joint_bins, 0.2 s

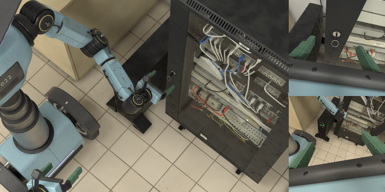R joints 55 35 -37 96 110 -85 103, 442 -86 1010, -17 84 -51, 83 41 39, 110. L joints 12 30 -28 77 -29 -100 -73, 382 506 666, -1 91 -42, 100 -1 -3, 96. Torso joints 221. Camera 948 -221 2543, -28 30 -91, 76 65 -2

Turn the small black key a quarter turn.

128 128 128 128 128 128 128 255 129 122 124 143 123 109 123 255 128
